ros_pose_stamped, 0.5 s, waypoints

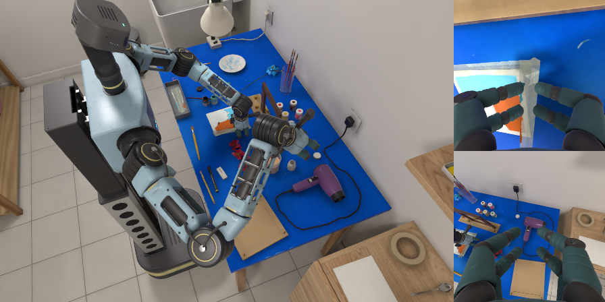R 519 -300 441, 62 18 -77, 26 -96 -1, 24, tips 19 -20 131, 19 20 131, -19 20 131, -19 -20 131. L 479 133 8, 1 21 -98, -9 -97 -21, 13, tips 19 14 110, 19 -15 109, -19 -16 108, -19 13 110. Base. Camera 161 -730 1185, 15 54 -83, 94 -34 -5
right_pose: {position: {x: 0.5193, y: -0.3000, z: 0.4412}, orientation: {x: -0.932, y: -0.123, z: -0.337, w: 0.050}}
right_gripper: {position: 0.0239}
right_thumb: {thumb_x: 0.0189, thumb_y: -0.0204, thumb_z: 0.1307}
right_index: {index_x: 0.0186, index_y: 0.0197, index_z: 0.1314}
right_middle: {middle_x: -0.0186, middle_y: 0.0198, middle_z: 0.1310}
right_ring: {ring_x: -0.0186, ring_y: -0.0201, ring_z: 0.1309}
left_pose: {position: {x: 0.4790, y: 0.1334, z: 0.0078}, orientation: {x: -0.993, y: 0.045, z: -0.003, w: 0.107}}
left_gripper: {position: 0.0131}
left_thumb: {thumb_x: 0.0186, thumb_y: 0.0142, thumb_z: 0.1098}
left_index: {index_x: 0.0186, index_y: -0.0151, index_z: 0.1087}
left_middle: {middle_x: -0.0186, middle_y: -0.0157, middle_z: 0.1083}
left_ring: {ring_x: -0.0186, ring_y: 0.0132, ring_z: 0.1096}
base: {forward: 0.0000, left: 0.0000, turn_left: 0.000}

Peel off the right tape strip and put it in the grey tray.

right_pose: {position: {x: 0.5196, y: -0.2997, z: 0.4411}, orientation: {x: -0.932, y: -0.123, z: -0.337, w: 0.049}}
right_gripper: {position: 0.0238}
right_thumb: {thumb_x: 0.0189, thumb_y: -0.0203, thumb_z: 0.1306}
right_index: {index_x: 0.0186, index_y: 0.0197, index_z: 0.1315}
right_middle: {middle_x: -0.0186, middle_y: 0.0190, middle_z: 0.1306}
right_ring: {ring_x: -0.0186, ring_y: -0.0201, ring_z: 0.1311}
left_pose: {position: {x: 0.4797, y: 0.1376, z: 0.0374}, orientation: {x: -0.999, y: 0.044, z: 0.000, w: 0.003}}
left_gripper: {position: 0.0000}
left_thumb: {thumb_x: 0.0186, thumb_y: 0.0126, thumb_z: 0.1094}
left_index: {index_x: 0.0186, index_y: -0.0112, index_z: 0.1061}
left_middle: {middle_x: -0.0186, middle_y: -0.0135, middle_z: 0.1070}
left_ring: {ring_x: -0.0186, ring_y: 0.0102, ring_z: 0.1074}
base: {forward: 0.0001, left: -0.0001, turn_left: 0.000}
